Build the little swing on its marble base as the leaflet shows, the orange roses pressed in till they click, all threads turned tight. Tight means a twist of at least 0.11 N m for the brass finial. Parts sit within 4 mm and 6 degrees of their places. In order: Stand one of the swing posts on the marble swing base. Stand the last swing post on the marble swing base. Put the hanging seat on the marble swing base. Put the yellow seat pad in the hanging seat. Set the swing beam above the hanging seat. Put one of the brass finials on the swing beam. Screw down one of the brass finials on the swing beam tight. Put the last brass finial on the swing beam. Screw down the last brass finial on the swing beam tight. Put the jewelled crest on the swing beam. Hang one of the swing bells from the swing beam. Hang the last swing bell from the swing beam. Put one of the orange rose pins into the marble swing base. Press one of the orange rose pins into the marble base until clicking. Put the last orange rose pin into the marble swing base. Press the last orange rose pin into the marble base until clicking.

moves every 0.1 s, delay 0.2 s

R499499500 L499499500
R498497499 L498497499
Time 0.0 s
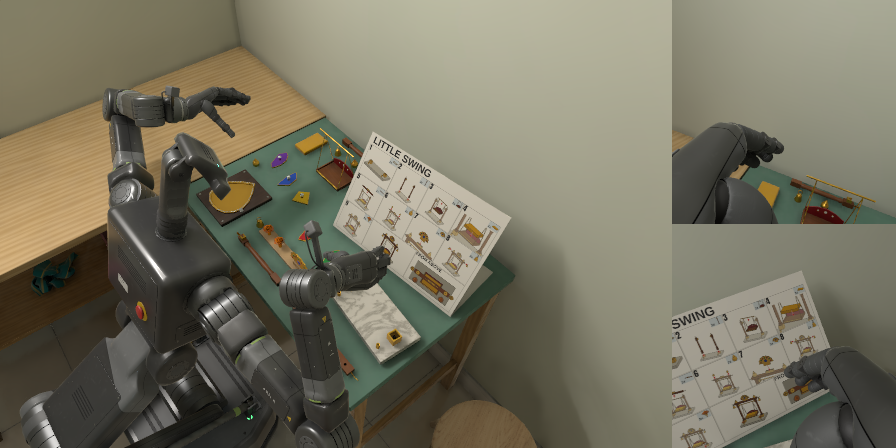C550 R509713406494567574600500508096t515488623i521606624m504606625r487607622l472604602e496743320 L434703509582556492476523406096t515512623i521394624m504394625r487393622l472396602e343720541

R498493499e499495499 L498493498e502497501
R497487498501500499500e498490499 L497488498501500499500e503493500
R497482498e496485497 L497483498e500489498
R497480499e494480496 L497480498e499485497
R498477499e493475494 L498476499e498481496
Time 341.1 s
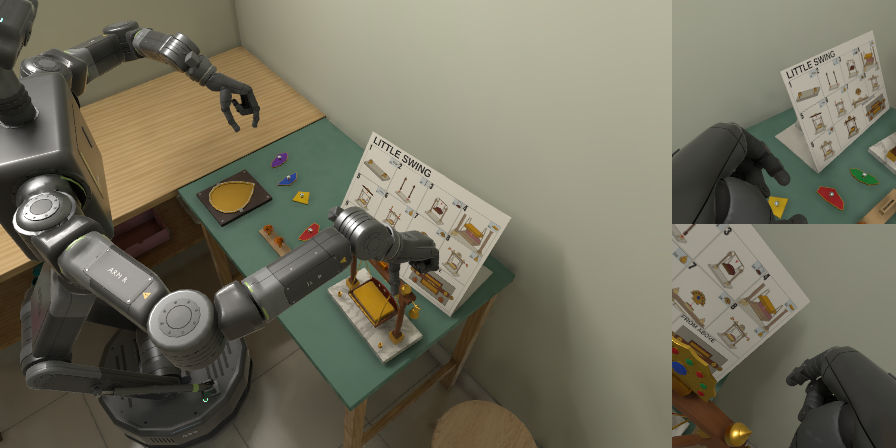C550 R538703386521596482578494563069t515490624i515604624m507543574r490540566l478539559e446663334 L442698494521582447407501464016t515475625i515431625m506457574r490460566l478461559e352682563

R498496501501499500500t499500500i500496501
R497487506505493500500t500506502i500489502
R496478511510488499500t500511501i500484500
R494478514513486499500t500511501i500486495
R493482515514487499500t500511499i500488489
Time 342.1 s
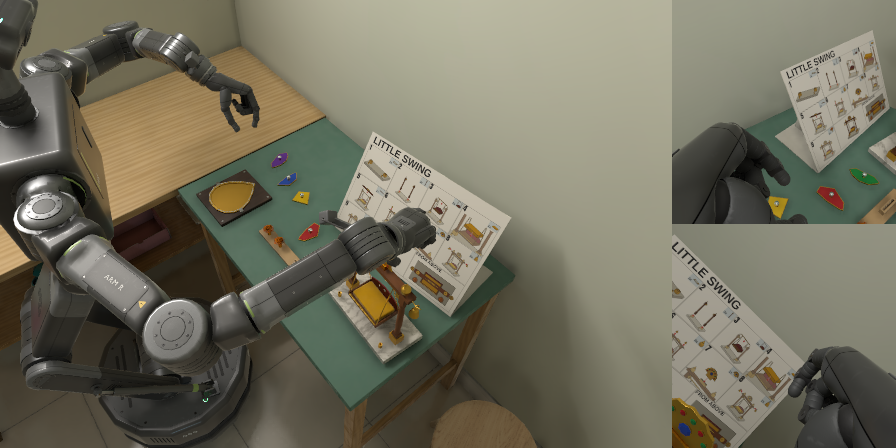C550 R534691398523595523555468577033t516512615i516575608m507543574r490540566l478539559e444666332 L442698494521582447407501464016t515475625i515431625m506457574r490460566l478461559e352682563

R491491516518493501500t501511497i500495500
R489492516518495501500t501511499i500496500
R488493516519496501500t500498499i500498499
R487494516519497502500t500499499i501496498m500500498r500500498l500500499e495513496
R486494517519498503500t500498500i500499500m499500500r500500501l500500501
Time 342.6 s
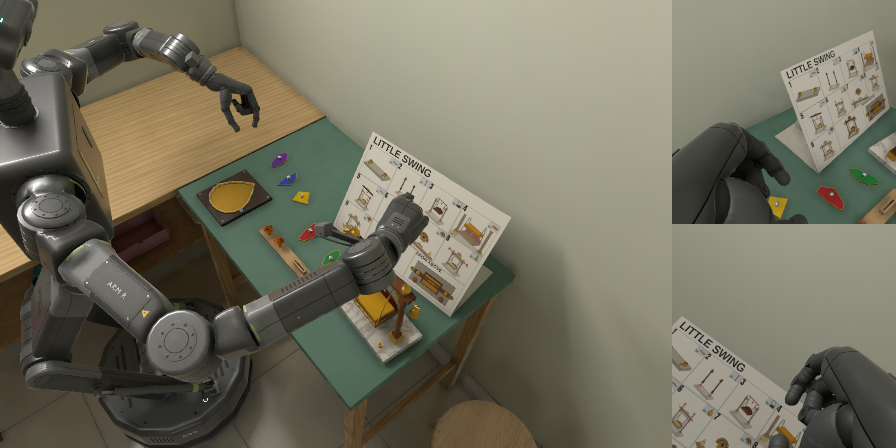C550 R530687407517581555546444568015t517525606i517567607m507543574r490540566l478539559e443673332 L442698494521582447407501464016t515475625i515431625m506457574r490460566l478461559e352682563

R485495517519500503500r500500501
R483497516519502504500t501504500m500500501r500500501e489527496
R482498516518504504500t501504500e487532497
R481499516518505505500t500501500i500499500l501500500e485534498
R480499516518506506500t500503499i501496499m500500498r500500498l501500498e484534499
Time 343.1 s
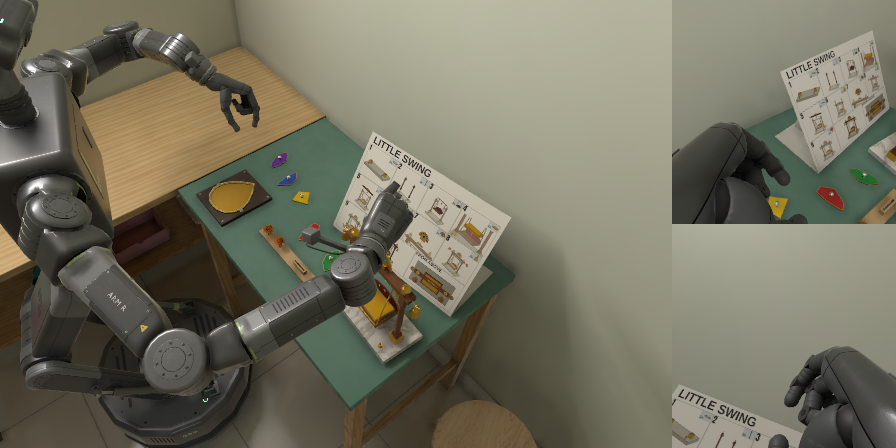C550 R521684418514557581552426542013t517526606i517566607m506543574r490540566l478539560e438685329 L442698494521582447407501464016t515475625i515431625m506457574r490460566l478461559e352682563

R479501516517507506500t499500500i500499500m500501500r500500499l501500500e482534500
R477502516515508507500t500504499i500497499m500500499r500500499l500500499e480532501
R476504515514510508500t500501501i499502501m500500501r500500501l500500501e479529500
R475504514513511508500m500500501e480524499
R475505515513511508500
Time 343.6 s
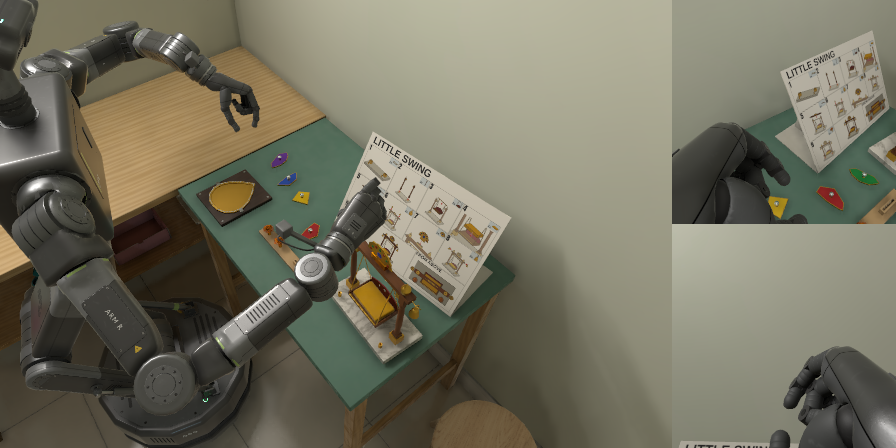C550 R510685426522534591567426511010t517529606i518564607m506543573r490540566l479539559e428701329 L442698494521582447407501464016t515475625i515431625m506457574r490460566l478461559e352682563

R474505515512512509500i500501500
R474508515510513510500e493501495
R473509514508513511500e495504499
R473511513507513511500e496510505
R472512513507514511500
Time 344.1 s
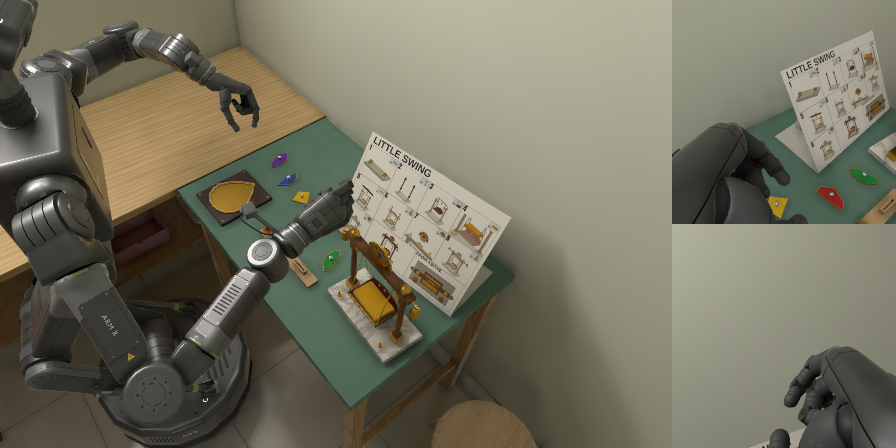C550 R496689433538522590578440481011t517529607i518566608m506544574r490540566l479539560e422706327 L442698494521582447407501464016t515475625i515431625m506457574r490460566l478461559e352682563

R472513512506514512500
R472515512504514513500
R472517512503514513500
R472519512502513513500e488537537
R472521511501513513500e482539542
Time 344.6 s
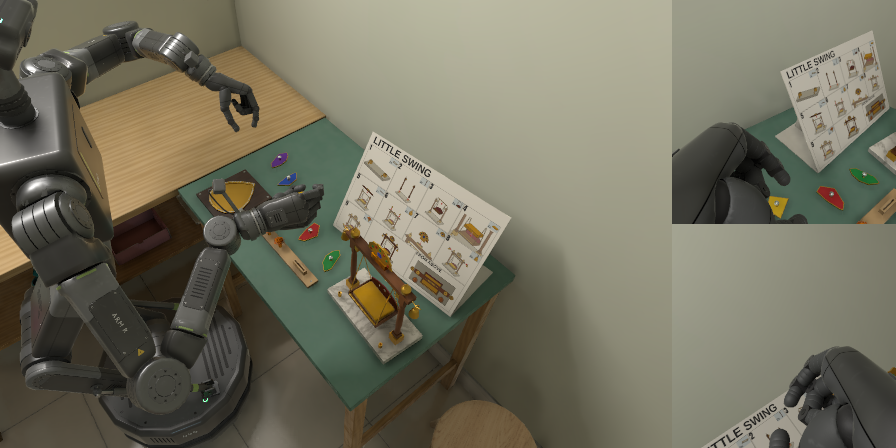C550 R482697439555526580581461456011t517529607i518566608m506544574r490540566l479539560e419719338 L441698494521582447407501464016t515475625i515431625m506457574r490460566l478461559e352682563

R472522511501514514500e481535545
R472523512501514514500e480530546
R473527511500513514500e478525544
R473533510499512515500
R475539510498511514500
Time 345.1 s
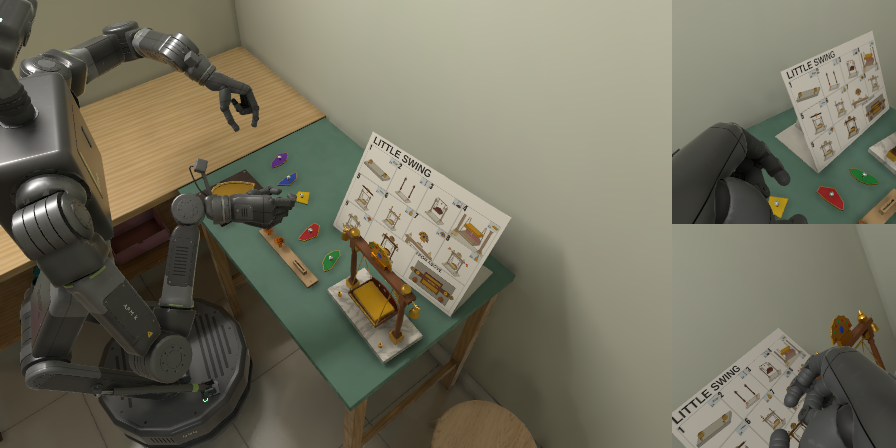C550 R468709444564539567576480438011t517529607i518566608m506544574r490540566l479539560e409736360 L441698494521582447407501464016t515475625i515431625m506457574r490460566l478461559e352682563

R478544509498510513500
R481549507498508511500
R486550504498506509500
R489549503499505507500e483503500
R490546503499504506500
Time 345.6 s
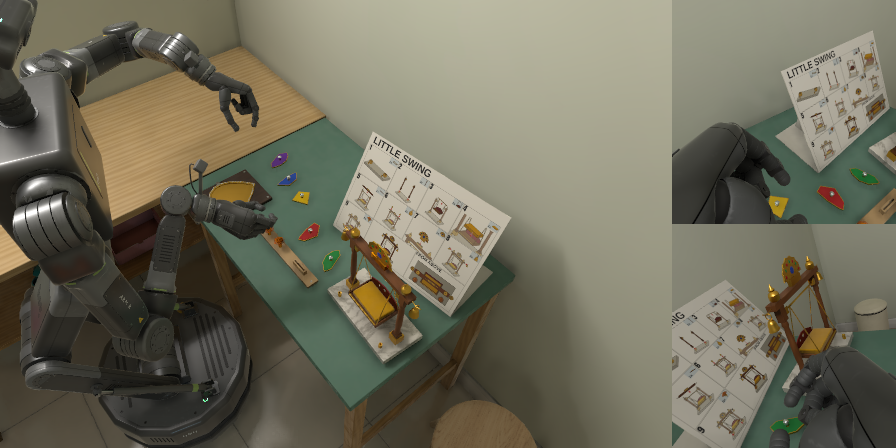C550 R457734448564555554568494427011t517529607i518566608m506544574r490540566l479539560e394743371 L441698494521582447407501464016t515475625i515431625m506457574r490460566l478461559e352682563

R491540503499503506500
R492535502499503506500e495501502
R493529502499503505500e500501501
R495524501499502504500
R497518501
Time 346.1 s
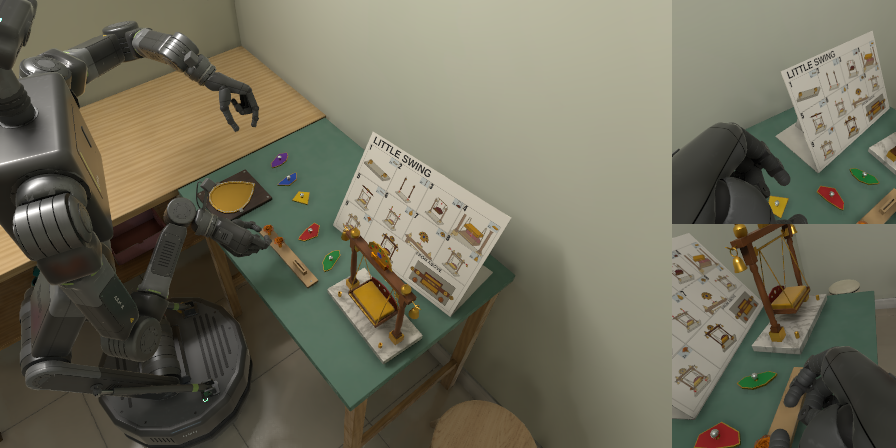C550 R452755449561562549563499422011t517529607i518566608m506544574r490540566l479539560e389743371 L441698494521582447407501464016t515475625i515431625m506457574r490460566l478461559e352682563

R498513500500501502500
R499507500
hold
hold
hold
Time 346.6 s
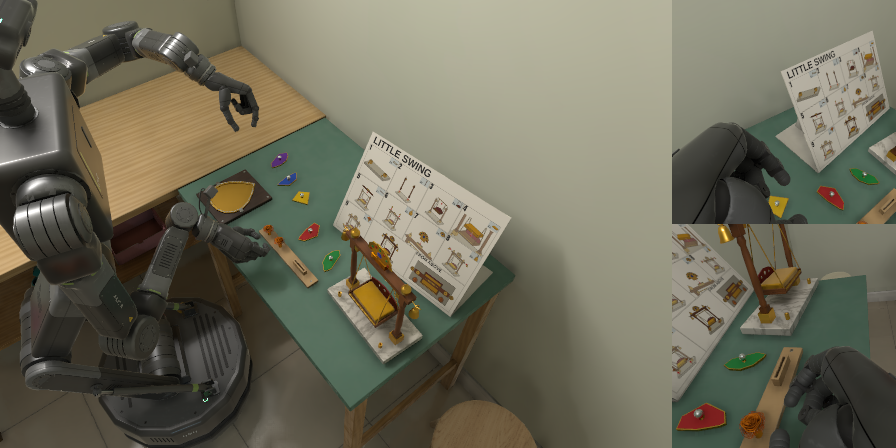C550 R451761450560564548562500421011t517529607i518566608m506544574r490540566l479539560e388744372 L441698494521582447407501464016t515475625i515431625m506457574r490460566l478461559e352682563

hold
hold
R502500498
R502501498
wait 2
R501500499
R505505502
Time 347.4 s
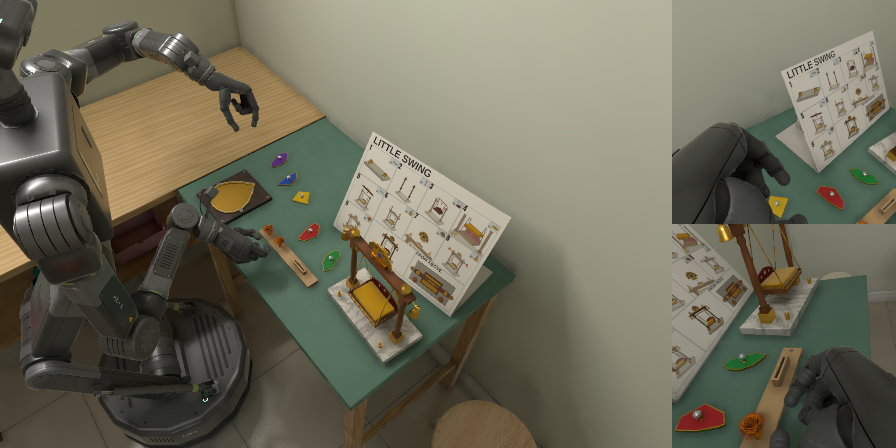C550 R451762449560564548562500421011t517529607i518566608m506544574r490540566l479539560e388744372 L441698494521582447407501464016t515475625i515431625m506457574r490460566l478461559e352682563

R511510506
R515514510
R517516511
R516514510
R513512508
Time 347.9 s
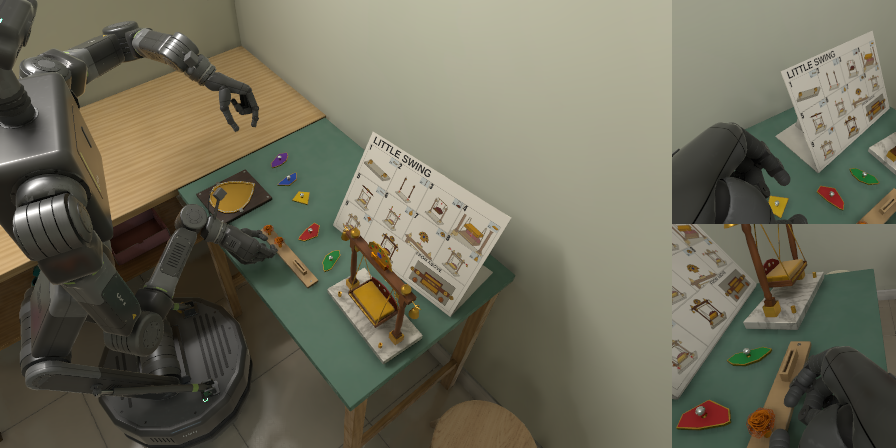C550 R457768453560564548562500421011t517529607i518566608m506544574r490540566l479539560e391744376 L441698494521582447407501464016t515475625i515431625m506457574r490460566l478461559e352682563

R509509506
R506506504
R504503501
hold
R500499499
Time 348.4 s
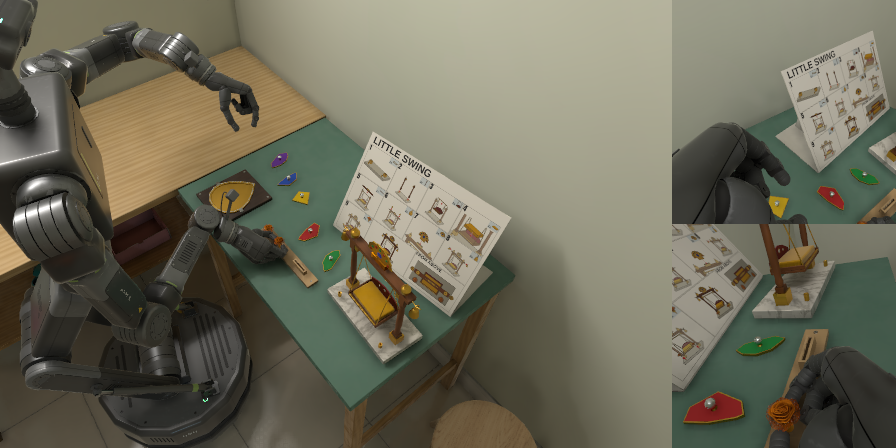C550 R461772457560564548562500421011t517529607i518566608m506544574r490540566l479539560e393744380 L441698494521582447407501464016t515475625i515431625m506457574r490460566l478461559e352682563

hold
hold
hold
R500500499
hold
hold
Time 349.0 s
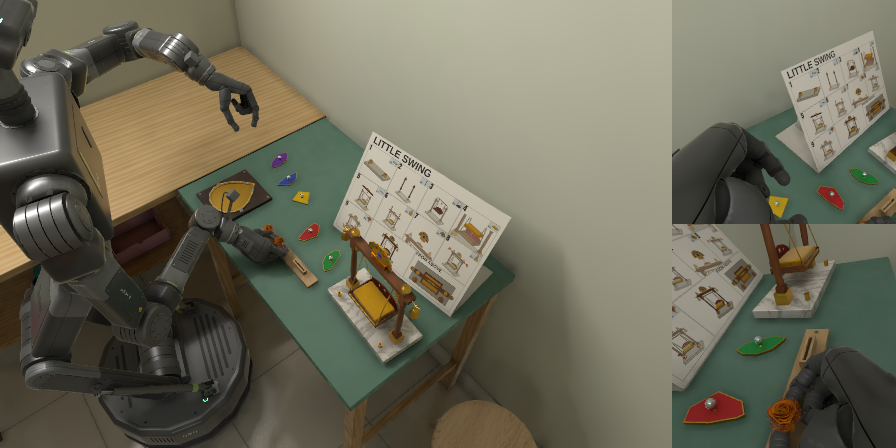C550 R461772457560564548562500421011t517529607i518566608m506544574r490540566l479539560e393744380 L441698494521582447407501464016t515475625i515431625m506457574r490460566l478461559e352682563

hold
R499499499499500500500t500505500i500495500
R498499500
R499499500i500495500
Ri501495500
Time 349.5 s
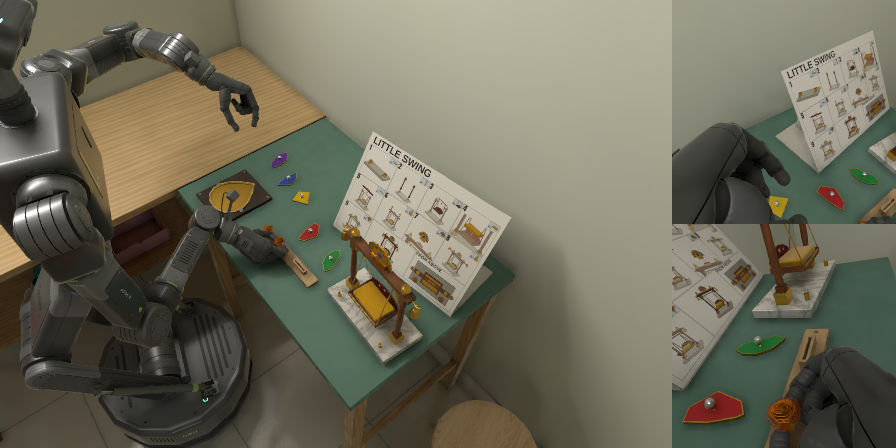C550 R461772457560565547562499421006t517532607i518562608m506544574r490540566l479539560e392744380 L441698494521582447407501464016t515475625i515431625m506457574r490460566l478461559e352682563

Rt500501500i500495500
Rt501501500i501495500
Rt500503500i500500499
Ri500501499
Rt500500498i500497498m500500499r500500499l500500499
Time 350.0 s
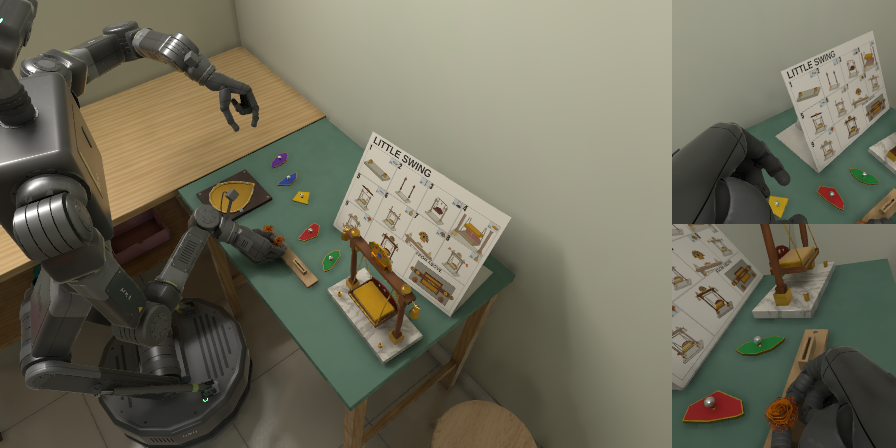C550 R461772456560565547562499421002t518534607i518558609m506544574r490540566l479539560e392744380 L441698494521582447407501464016t515475625i515431625m506457574r490460566l478461559e352682563

Rt500499499m500500497r500500498l500500498
Rr500500497l500500497
Rm500500497
Rm500500498r500501498l500500498
R499498500501500500500r500501498
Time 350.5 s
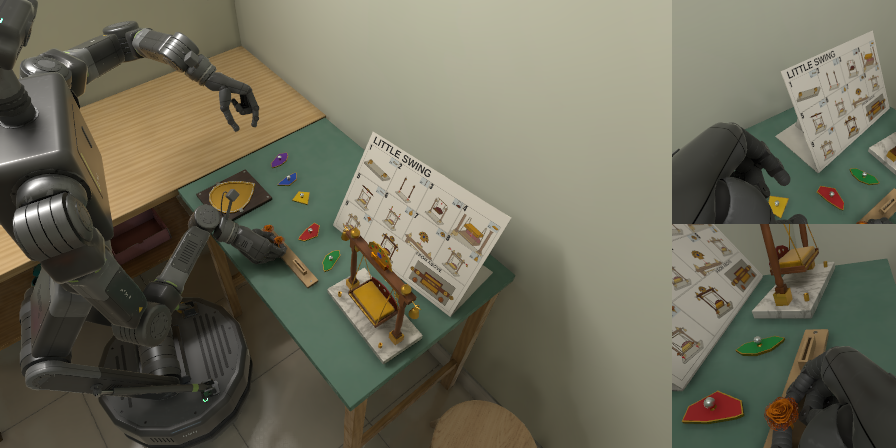C550 R461772456560565547562499421002t517534606i518558608m507544571r490540563l479539557e392744380 L441698494521582447407501464016t515475625i515431625m506457574r490460566l478461559e352682563

R499497501m500500499
R499496501
R499494500e503499500
R499492500e504499500
R499491499t501501499
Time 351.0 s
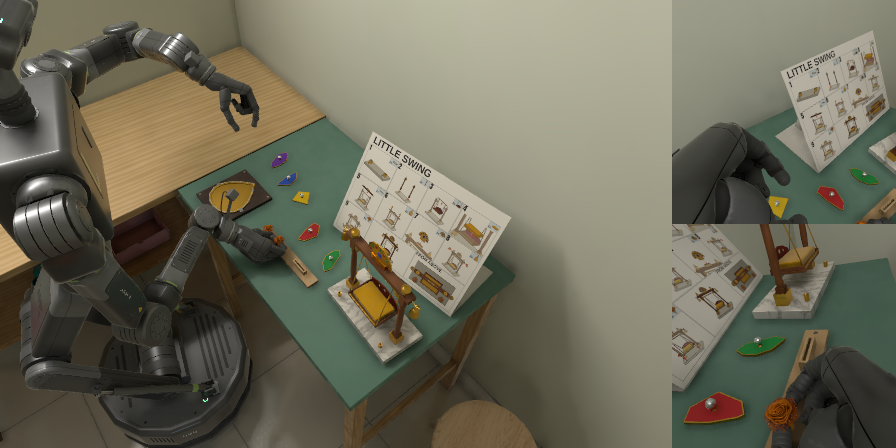C550 R461771457560564547562500421002t517534606i518558608m507544570r490541562l478539556e393744380 L441698494521582447407501464016t515475625i515431625m506457574r490460566l478461559e352682563

R498490497
R495489494t500502499i500498500
R490488491
R486488488
R485489487
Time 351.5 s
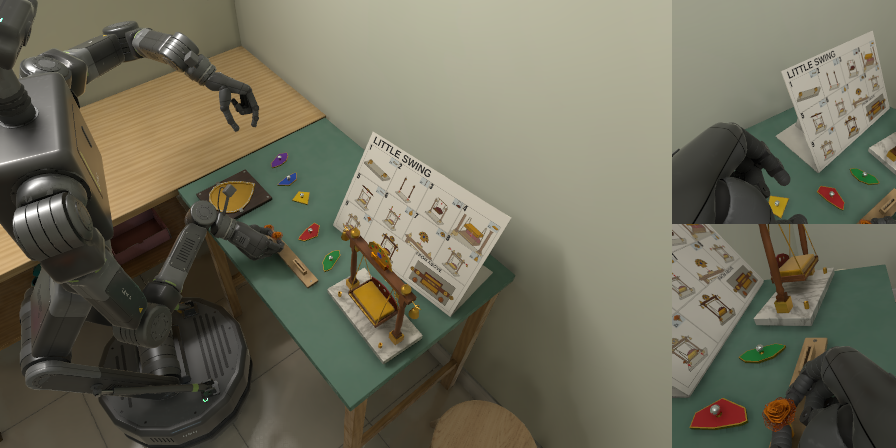C550 R458766455560564547562500421000t517534606i519556608m507544569r490541562l478539556e392744378 L441698495521582447407501464016t515475625i515431625m506457574r490460566l478461559e352682563

R486490489i500498499
R489492491
R492494493
R496497496
hold
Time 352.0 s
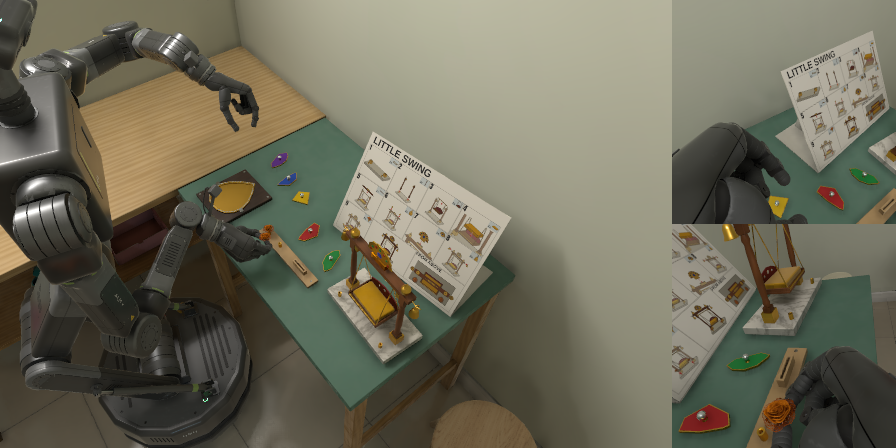C550 R452761450560564547562500421000t517535606i519556608m507544569r490541562l478539556e388744372 L441698494521582447407501464016t515475625i515431625m506457574r490460566l478461559e352682563

hold
hold
hold
R506498494500503500500
R512497488500505500500
R517497483500508499500e508499498
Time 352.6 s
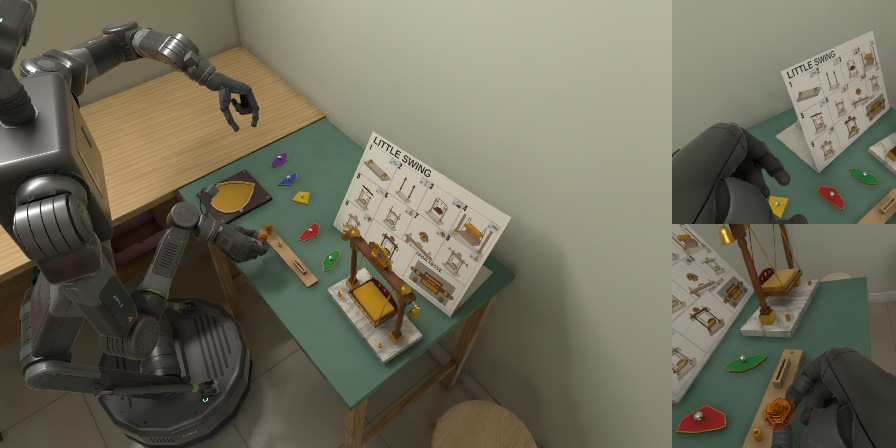C550 R452761449561564546561500420000t517535606i519556608m507544569r490541562l478539556e388744372 L441698494521582447407501464016t515475625i515431625m506457574r490460566l478461559e352682563

R522497479500510499500
R527498475500512499500
R531498471500513498500
R533499468501514498500
R534499468500515498500
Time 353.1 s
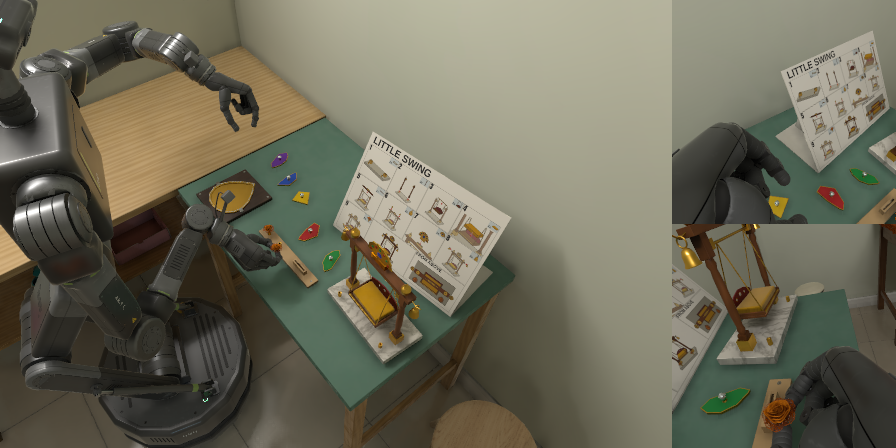C550 R467759435571562532542499409000t517535606i519556608m507544569r490541562l478539556e392743372 L441698494521582447407501464016t515475625i515431625m506457574r490460566l478461559e352682563

R533499469500514498500e515497502
R529500473500513498500e515497502
R526500475500512499500
R523500479500510499500
R519499482500508499500
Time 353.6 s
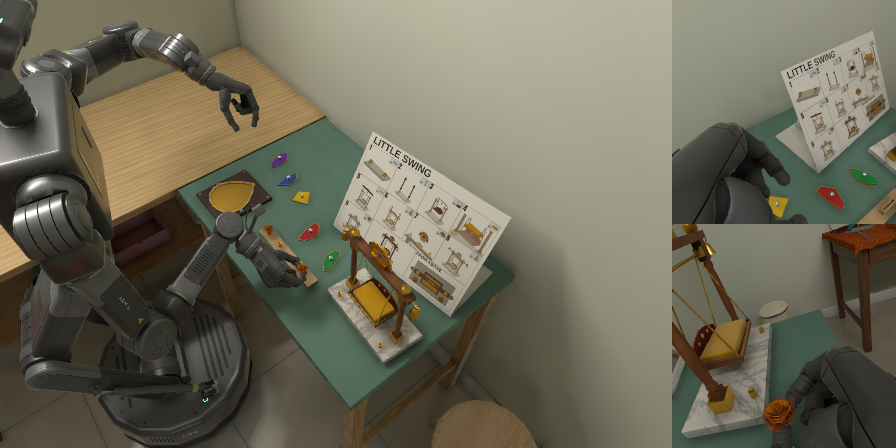C550 R482759421578560516521498402000t517535606i519556608m507544569r490541562l478539556e399742373 L441698494521582447407501464016t515475625i515431625m506457574r490460566l478461559e352682563

R515499485500507499500
R511500488500505499500
R509500492500504499500
R505499495
hold
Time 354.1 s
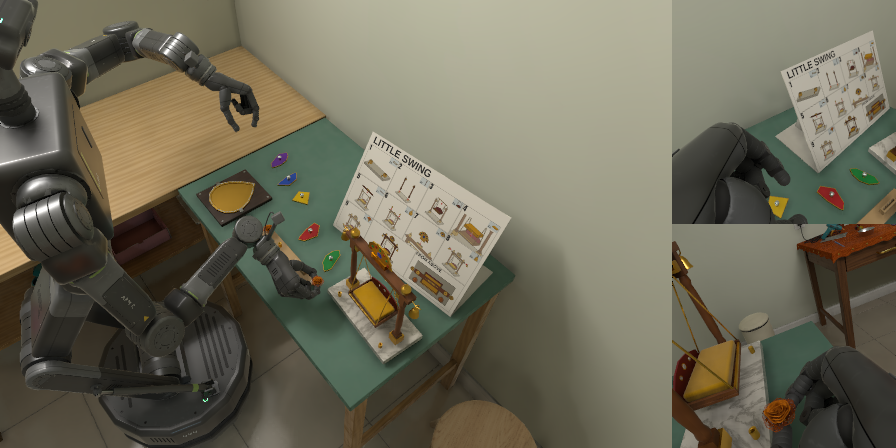C550 R491759413581559506509498400000t517535606i519556608m507544569r490541562l478539556e402741375 L441698494521582447407501464016t515475625i515431625m506457574r490460566l478461559e352682563

hold
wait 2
R506503500
R513506501
R518508501
R520510501e514496506
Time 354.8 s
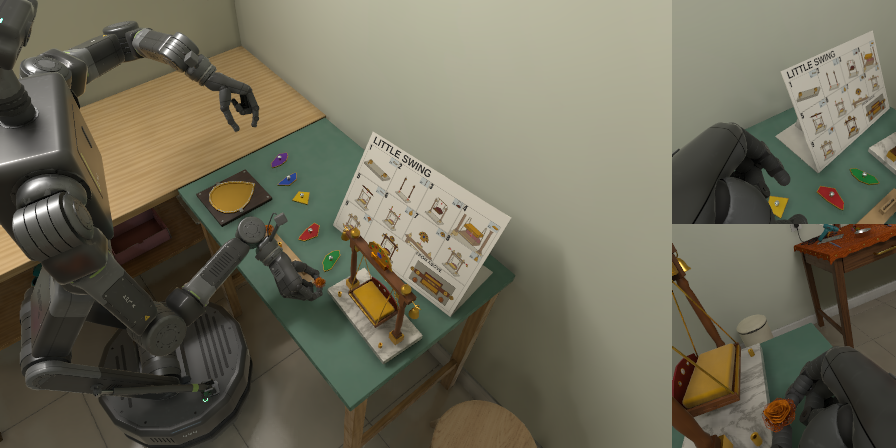C550 R493761413581559506509498400000t517535606i519556608m507544569r490541562l478539556e404741376 L441698494521582447407501464016t515475625i515431625m506457574r490460566l478461559e352682563

R518510501
R514509501
R510508501
R506505500
R503502499
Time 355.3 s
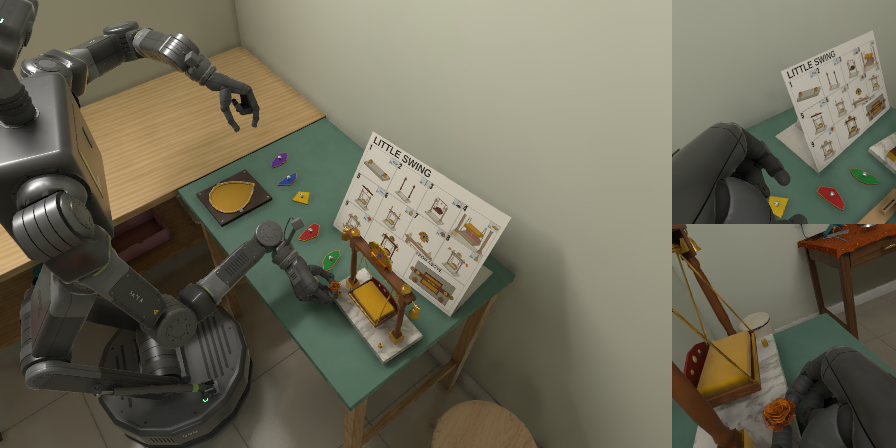C550 R502766415581559506509498400000t517535606i519556608m507544569r490541562l478539556e409739379 L442698494521582447407501464016t515475625i515431625m506457574r490460566l478461559e352682563

hold
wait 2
R499500499
hold
hold
R500500499
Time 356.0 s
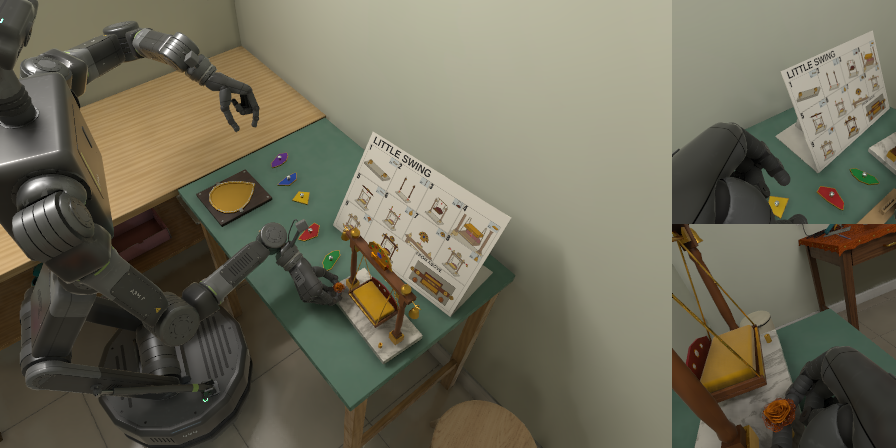C550 R502767414581559506509498400000t517535606i519556608m507544569r490541562l478539556e409739380 L441698494521582447407501464016t515475625i515431625m506457574r490460566l478461559e352682563

R500501499
hold
R499501500
hold
R500501499
R500501499
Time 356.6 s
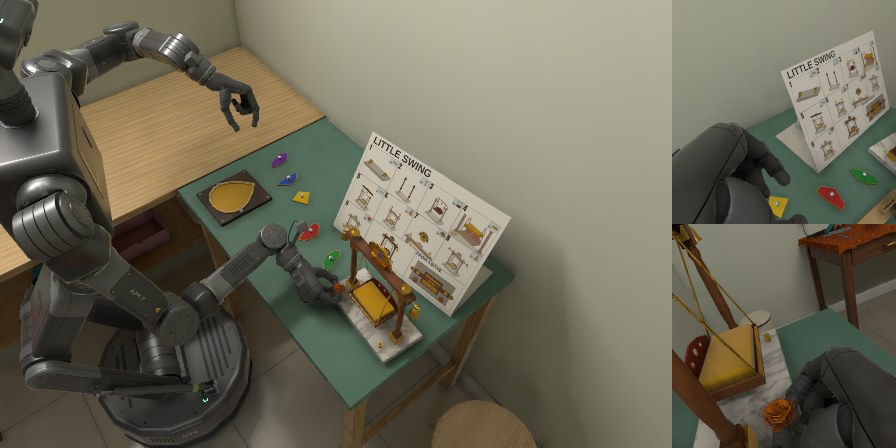C550 R502768415581559506509498400000t517535606i519556608m507544569r490541562l478539556e409739380 L442698494521582447407501464016t515475625i515431625m506457574r490460566l478461559e352682563

hold
hold
R500500500
hold
hold
